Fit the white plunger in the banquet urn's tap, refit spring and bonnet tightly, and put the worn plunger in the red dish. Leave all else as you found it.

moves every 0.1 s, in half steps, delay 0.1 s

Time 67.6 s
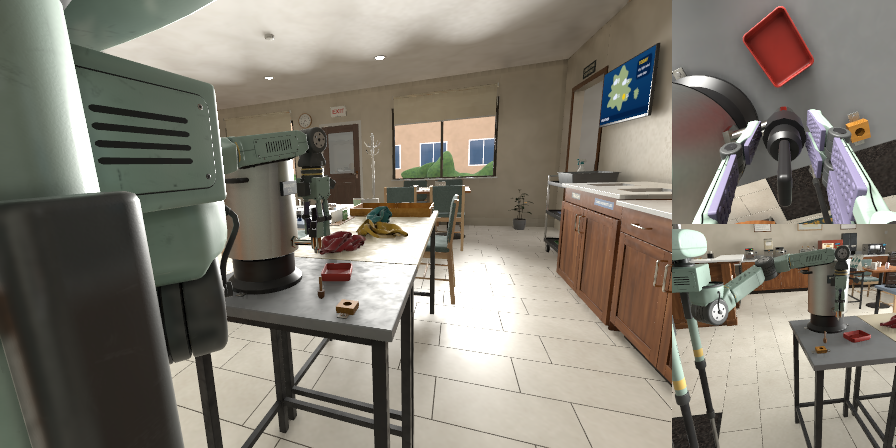C510 R484542467500600500581500441049e429496396

R500500500500386500500
R500498500500388500500
R500500500500394500485e499498498
R500500500500430500500
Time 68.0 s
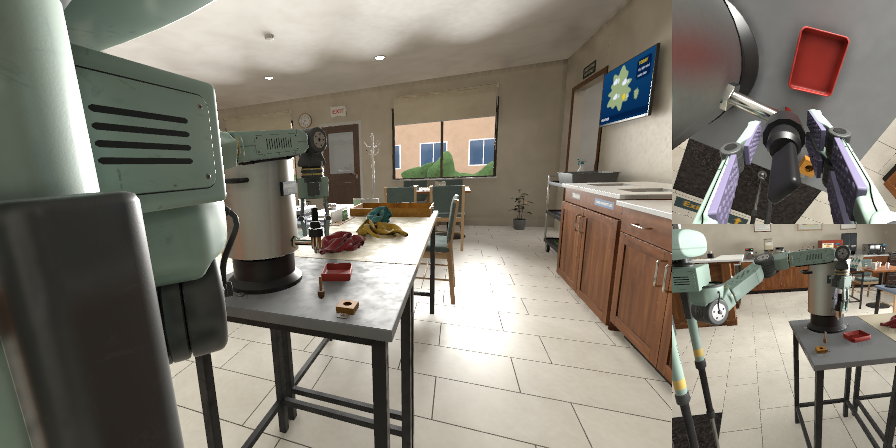C510 R484542467500600500598500520049e430492395

R500500500500482500500
R500500500500542500500
R500500500500588500500
R500500500500612500500
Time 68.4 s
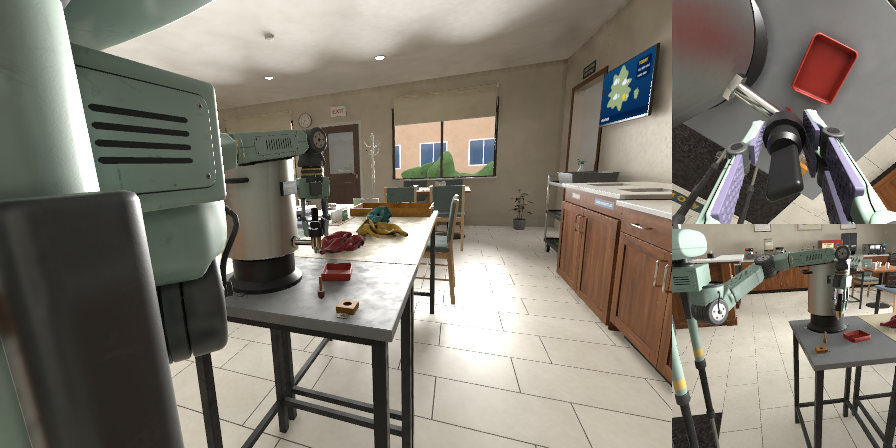C510 R484542467500600500598500519040e429493395

R500500500500616500500
R500500500499612498490
R500500500500610500500
R500500500500614500500
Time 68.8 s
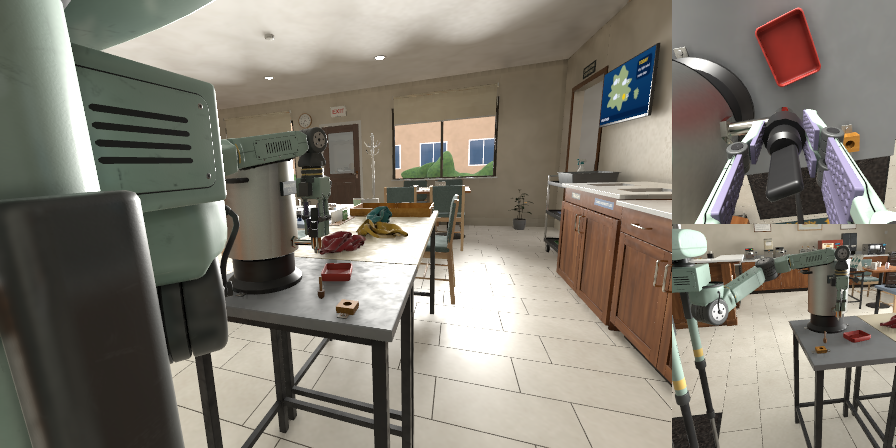C510 R484542467500600500580500440040e429497397

R500500500499616498500
R499500498500612500500
R497500499500612500500
R498500501500614500500
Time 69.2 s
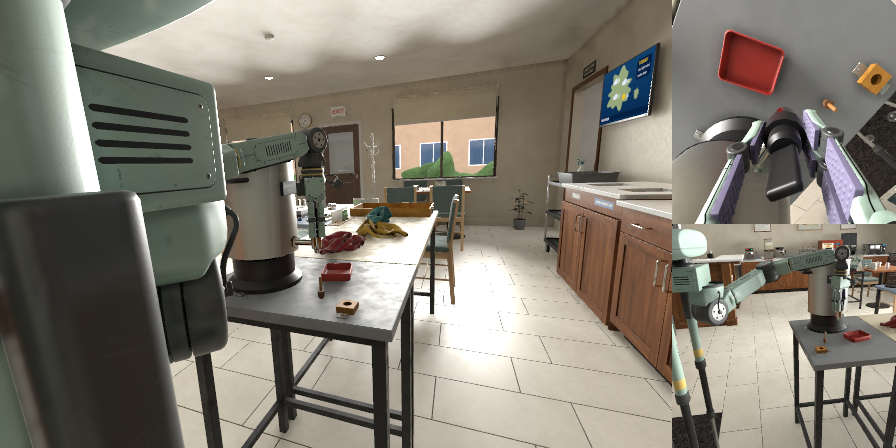C510 R484542466500600500509500400040e428499398

R498500501500612500500
R498500501500612500500
R498500501500612500500
R498500501500614500500
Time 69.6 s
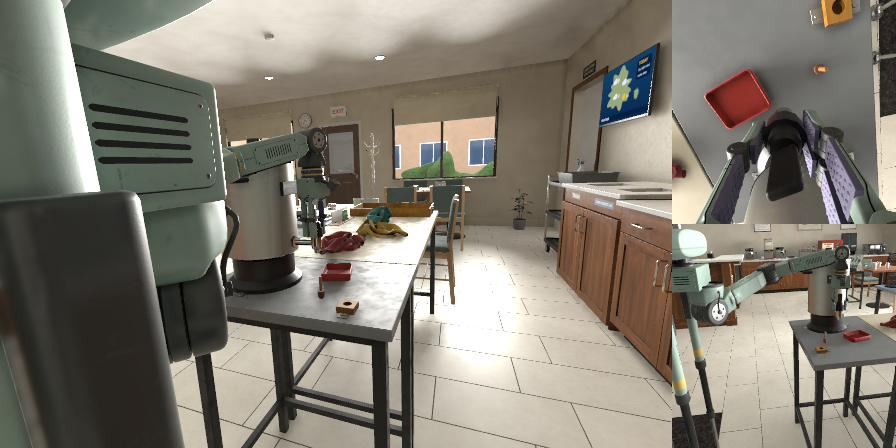C510 R484542466500600500433500425040e428502398

R498500501500614500500
R498500501500614500500
R498500501500616500500
R498500501502612499500
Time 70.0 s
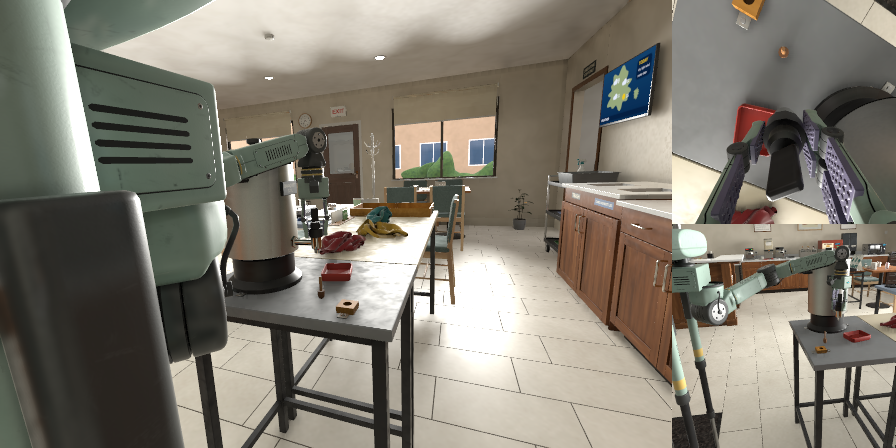C510 R484542466500600500400500500040e428504399

R499498503502604499500
R499498503500568500500
hold
hold
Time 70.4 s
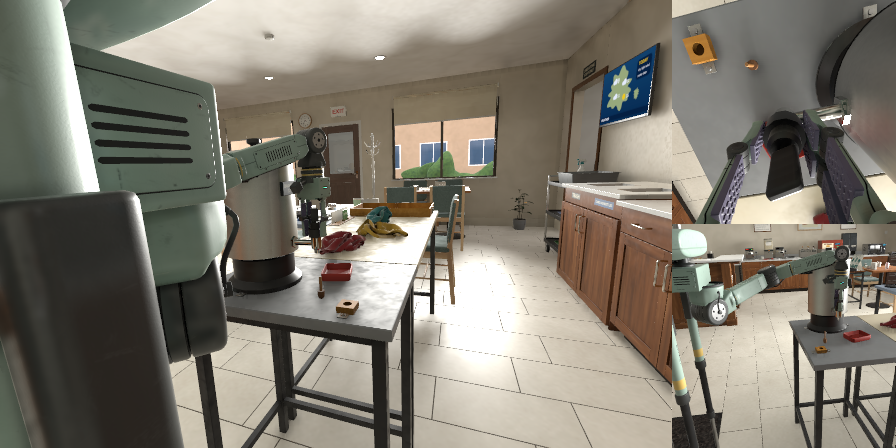C510 R484542466500600499418500557040e428506400

hold
R500500500500500500500
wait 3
R498500501500500500510
R499498503502492499508
R499498503502454499500
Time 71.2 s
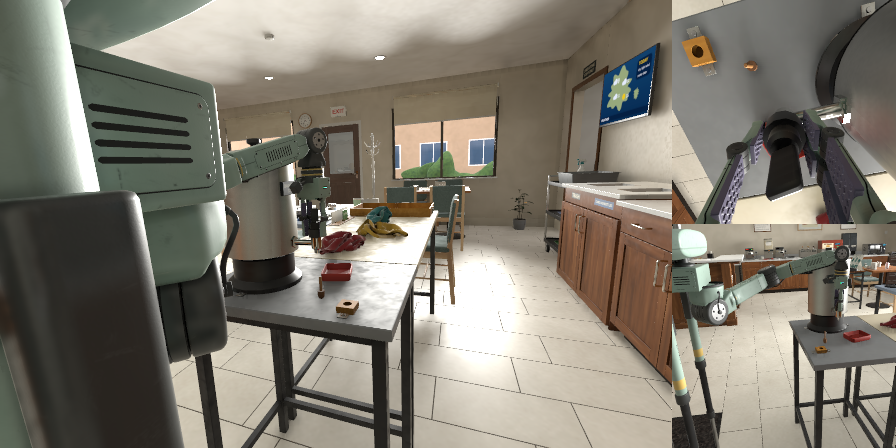C510 R484542466500600500418500557042e428506400

R500500500500412500500
R500500500500390500500
R500500500500390500500
R500500500500388500500
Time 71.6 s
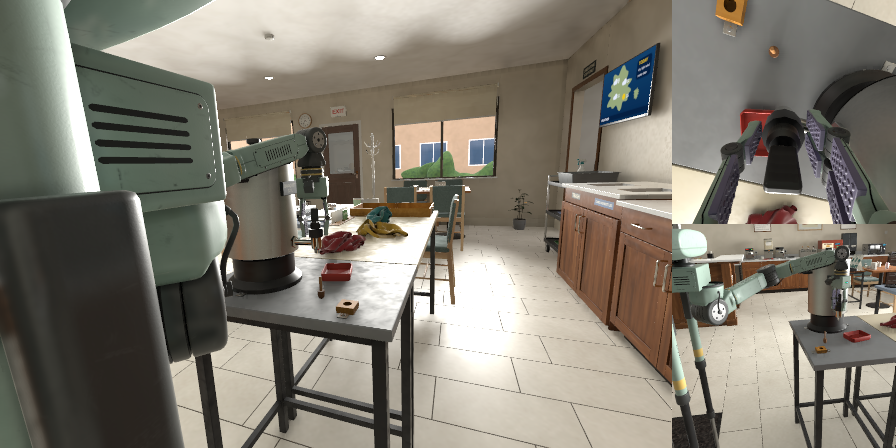C510 R484542467500600500400500498048e428504399

R500500500500386500500
R502500499500388500500
R500500500499388498500
R500500500499388498500
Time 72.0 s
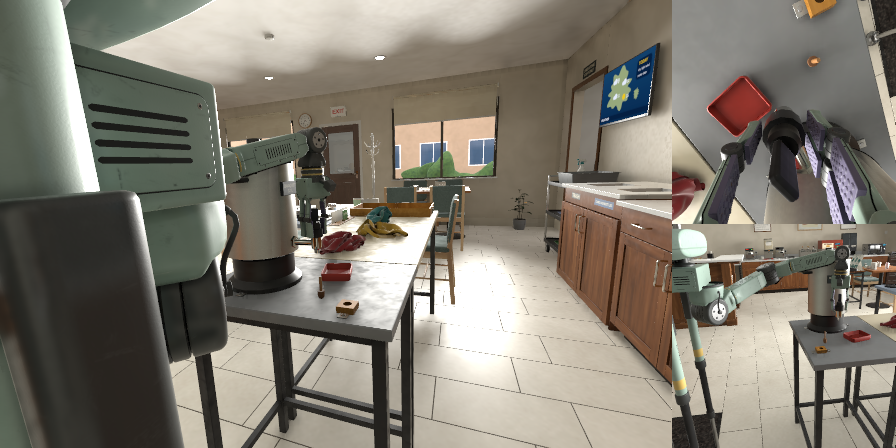C510 R484542466500600500434500424048e428502399

R500500500500388500500
R500500500500388500500
R500500500500388500500
R500500500500388500500
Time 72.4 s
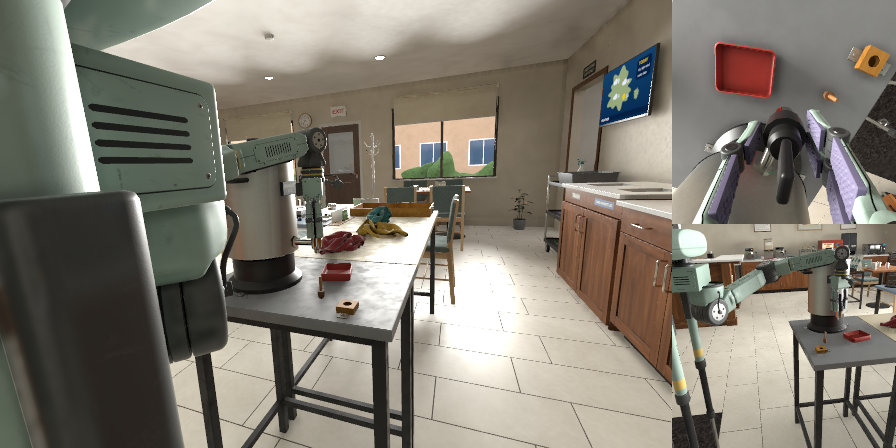C510 R484542467500600500512500401048e428500398

R500500500500388500500
R500500500500386500500
R500500500500386500500
R500500500500388500500
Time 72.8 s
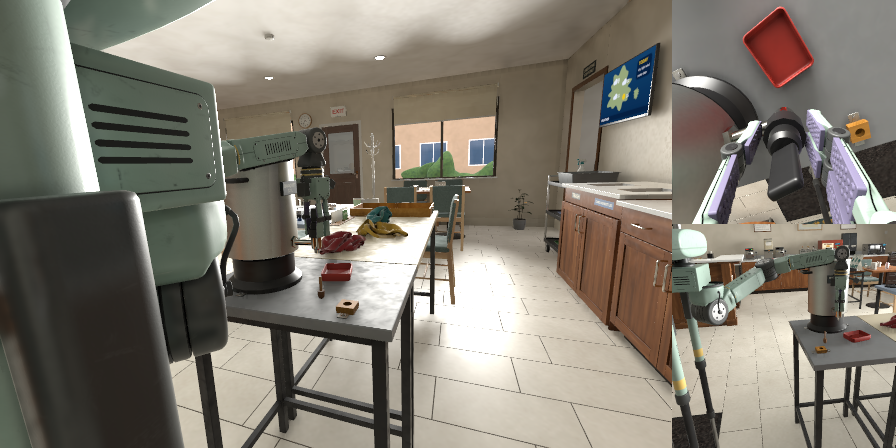C510 R484542467500600500581500441048e428497397

R500500500500388500500
R500498500500388500500
R500500500500394500486
R500500500500434500500
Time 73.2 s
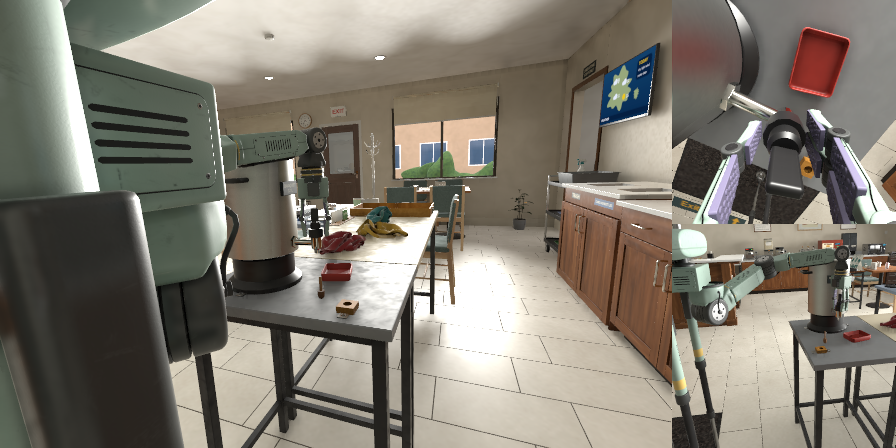C510 R484542467500600500598500519048e429494396

R500500500500482500500
R500500500500542500500
R500500500500588500500
R500500500500608500500
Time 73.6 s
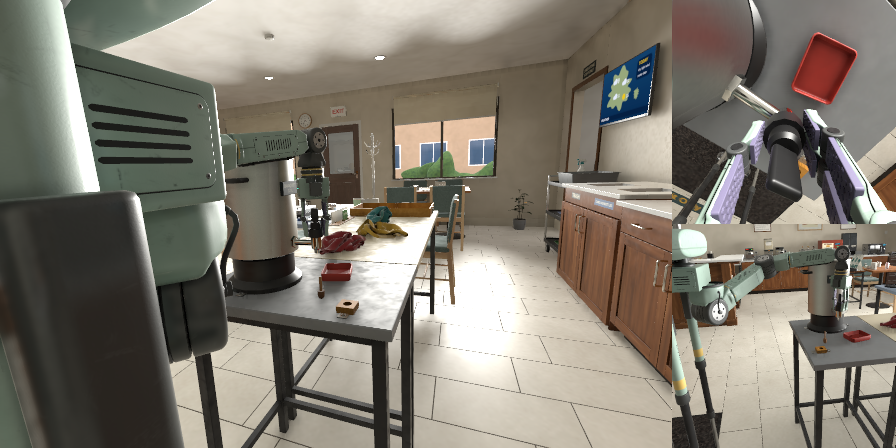C510 R484542467500600500598500518040e429493395

R500500500500612500500
R500500500499614498490
R499500498500614500500
R499500498500614500500
